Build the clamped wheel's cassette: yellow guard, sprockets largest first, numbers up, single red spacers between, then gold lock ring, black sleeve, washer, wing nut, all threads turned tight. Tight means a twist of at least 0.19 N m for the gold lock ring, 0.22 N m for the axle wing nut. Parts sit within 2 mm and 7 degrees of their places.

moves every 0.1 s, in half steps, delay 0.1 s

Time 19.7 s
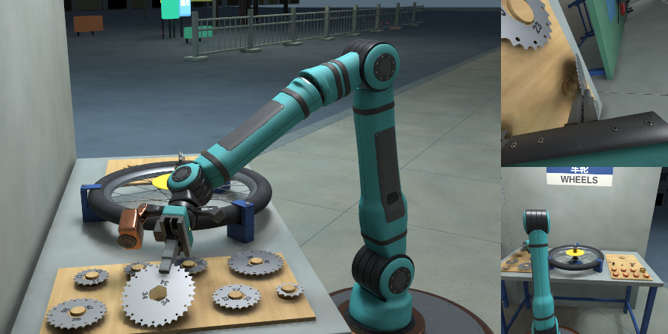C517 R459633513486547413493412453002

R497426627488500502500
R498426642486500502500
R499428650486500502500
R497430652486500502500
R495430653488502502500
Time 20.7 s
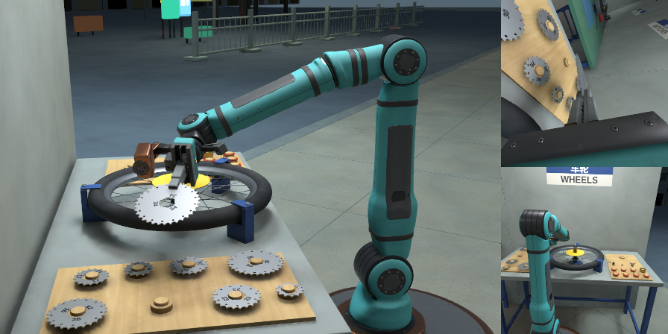C517 R457606567484533407495406468002

R497430652486500502500
R498432654486500502500
R496438655486500502500
R497448657486500502500
R497468657486500502500
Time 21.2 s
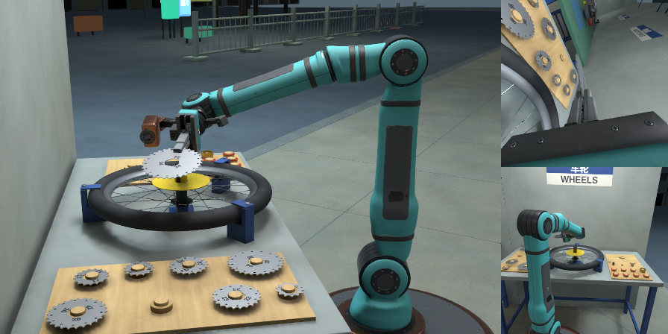C517 R456593597484524404496403476002

R497490657486500502500
R497516657486500502500
R496534655486500502500
R497546651486500502500
R497548638488500502500
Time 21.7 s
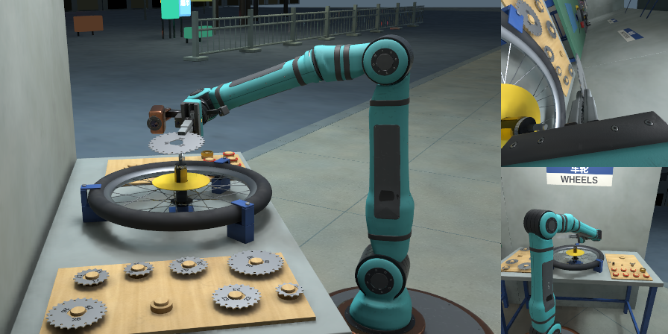C517 R456592628483515403497401485002

R498542610490500503500
R501530580492500502500
R502516546
hold
hold
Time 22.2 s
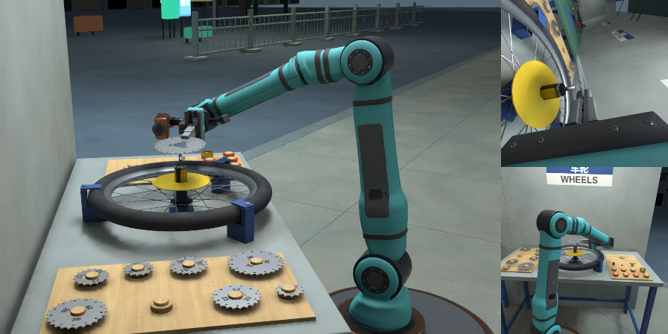C517 R455600649483509402499400491002

hold
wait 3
R503498497
R503498495
hold
hold
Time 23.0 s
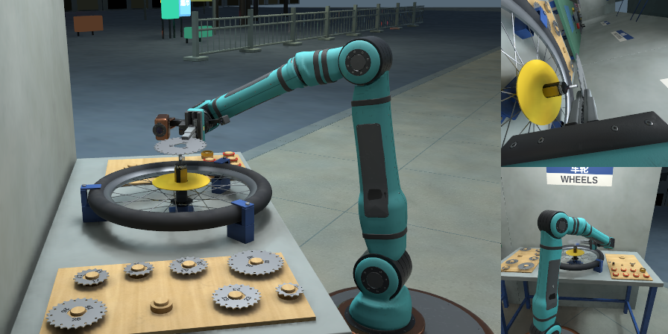C517 R455601650483509402499400491002

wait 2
R501502497498498501500
R501510496498496501500
R500526494498494501500
R500540494500492500500
R500550494
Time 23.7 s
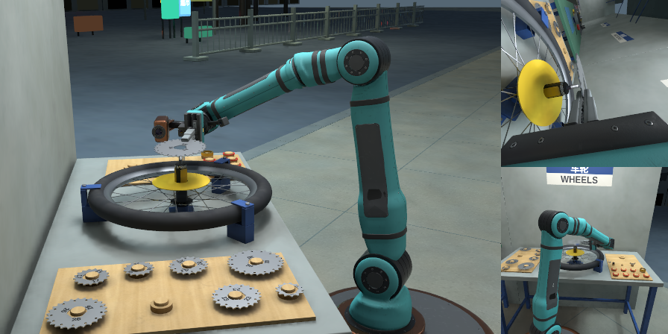C517 R455602650484508402499400492002

R501552496
R501548497
R502542499
R502536499
R502532499
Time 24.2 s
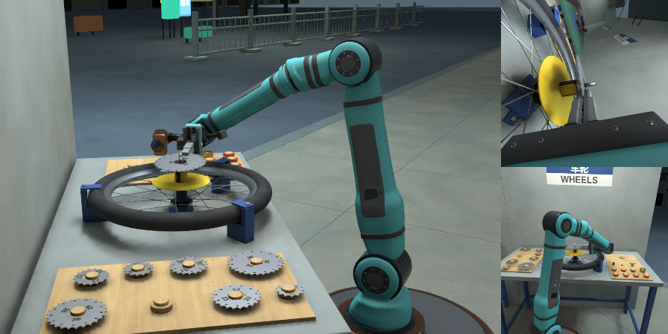C517 R454613649487509401499400491002

R504524499
R504518499
hold
hold
R501498497
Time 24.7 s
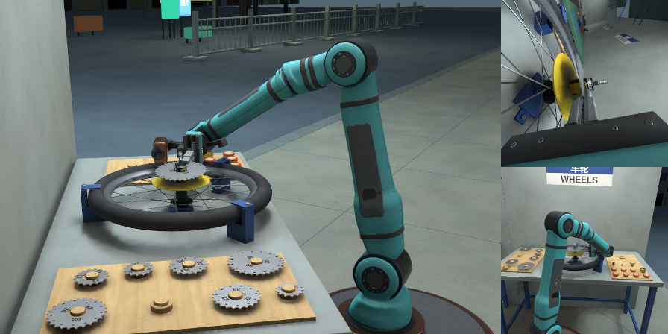C517 R454618649487509401499400491002

hold
hold
R501498497500500500538
hold
hold
hold
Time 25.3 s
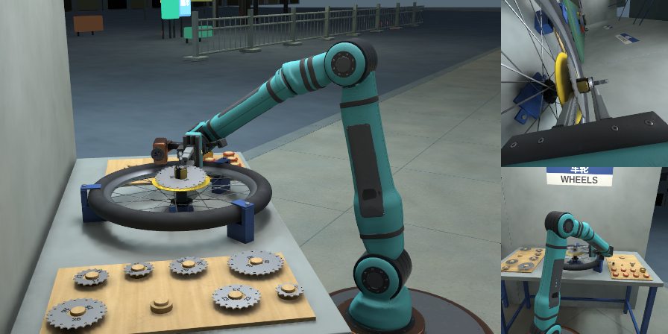C517 R454618649487509401499400491037

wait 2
R503496503502500499500
R504496511504500499500
R506496525510500499500
R508494537515500499500
R510486545518500498500
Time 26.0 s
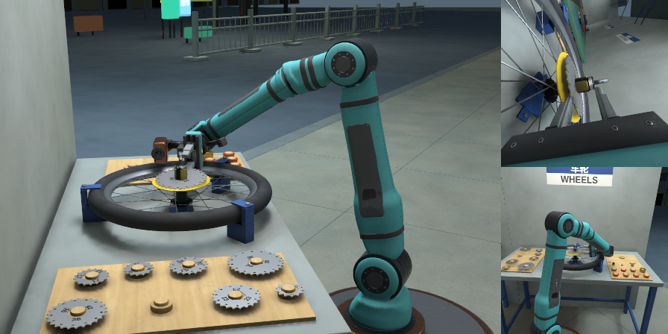C517 R454618650487511401498401489040

R509470541520500498500
R507460534518500498500
R505456522
R504464511508500499500
hold
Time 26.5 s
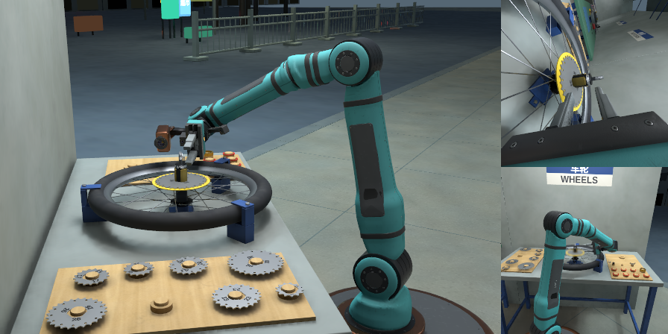C517 R456613658487523403497403478040

hold
hold
hold
R506502519512504498500
R510508545528510495500
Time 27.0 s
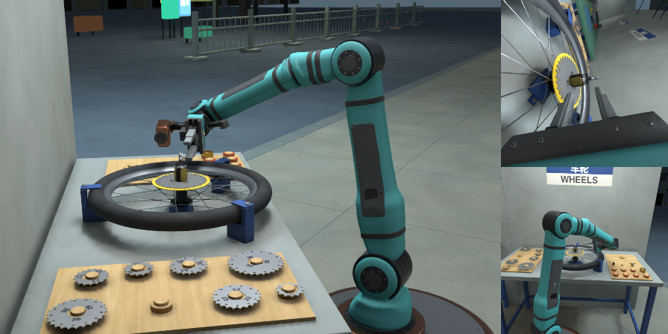C517 R456611659487524404497403476040

R519516582552518491500
R523524610569524486500
R528526630579528483500
R529528640583530477500
R532532643582530475500
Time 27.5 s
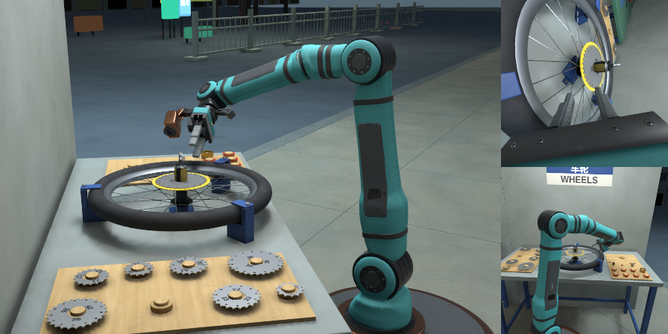C517 R459615677479559422484419443040

R534540643581530471518
R536554642579530470500
R536566642577530466500
R537582637574528463500
R536590629570526462500
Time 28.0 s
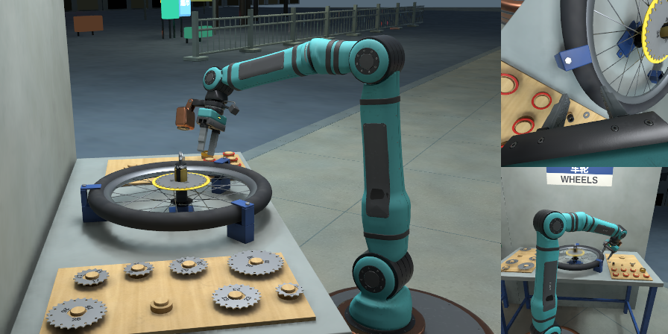C517 R466626705484593467456463418058

R530580604557520469500
R523562577541514476500
R514536544525508486500
hold
R504506507
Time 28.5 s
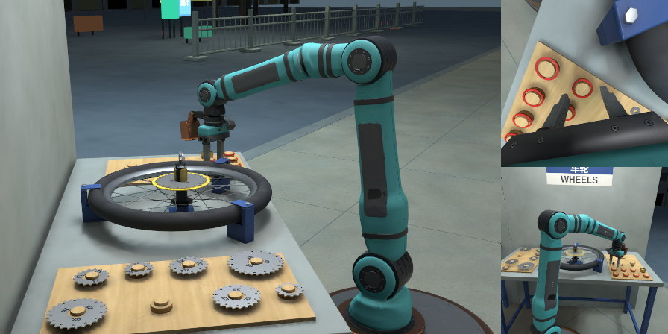C517 R470639722499600498443498418058

hold
hold
hold
R501506497
R503514497
R503526497
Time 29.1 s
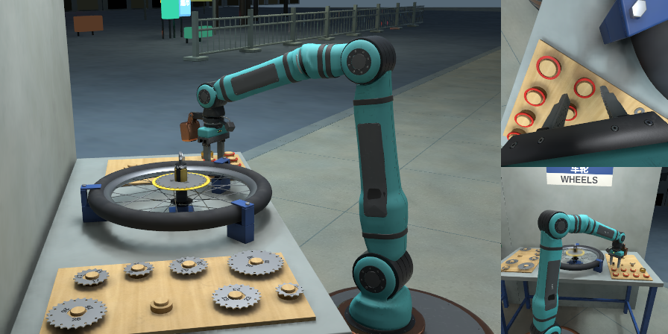C517 R470640723500600500443500418058

R502532499
R502528499
R502522499
hold
hold
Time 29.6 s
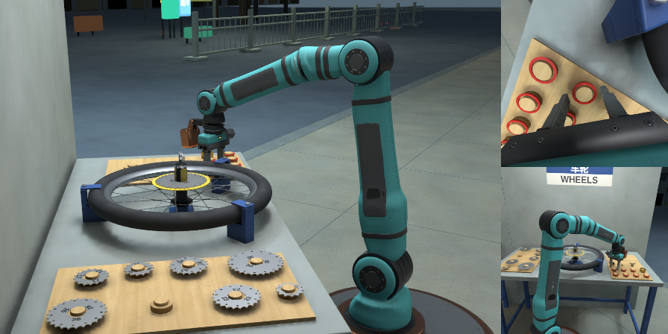C517 R470646723500600500443500418058

hold
R502498499501500502477
hold
hold
hold
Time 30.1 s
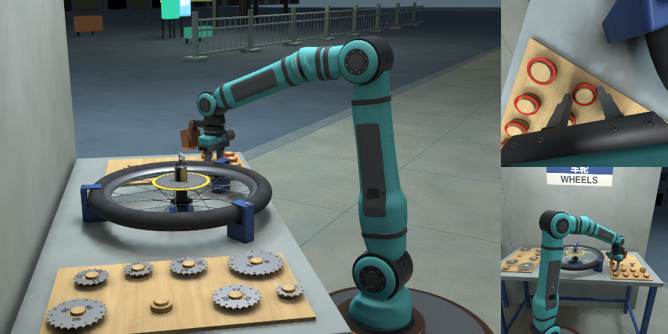C517 R471646723500600500443500418043

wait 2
R501478496
R501454489
R496420470
R491394448
R486380425
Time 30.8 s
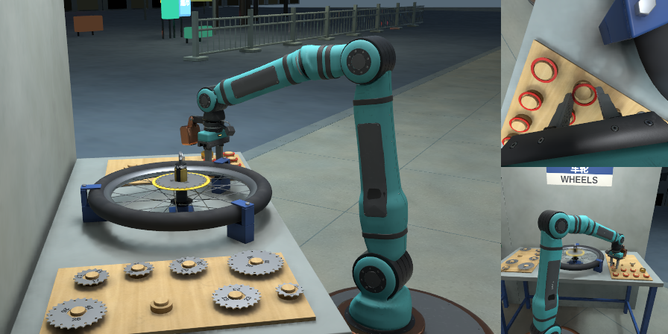C517 R470641721500600500443500418043

R485380408
R482390392
R479404378
R475420367
R474434357
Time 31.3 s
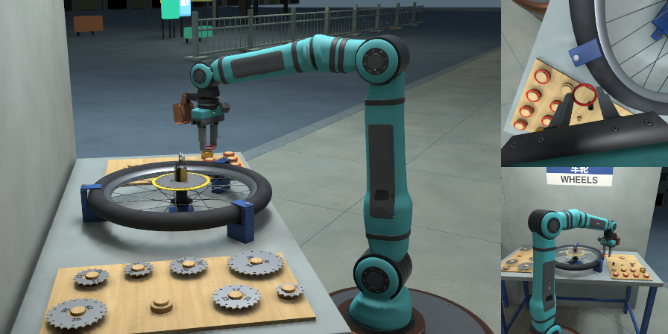C517 R466619704500600500443500418043

R472444351
R471448347
R471450346
R471450346
R471454347
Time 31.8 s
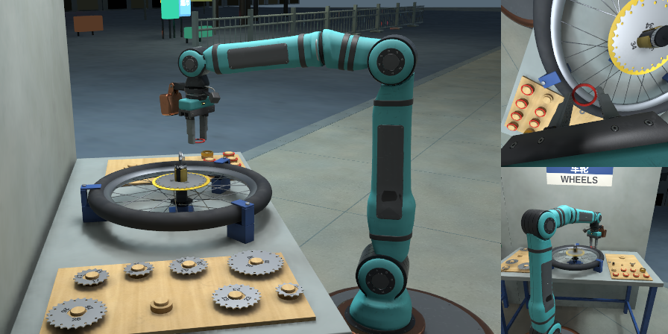C517 R461608675500600501443500418043

R472460351
R476480361
R479496377
R482510407
R487516435
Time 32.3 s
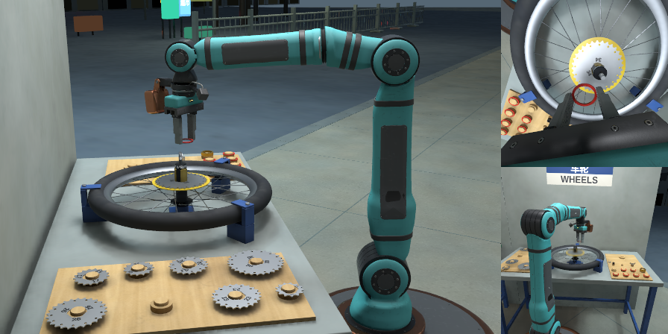C517 R455601647500600501443500418043

R495514464
hold
hold
hold
hold
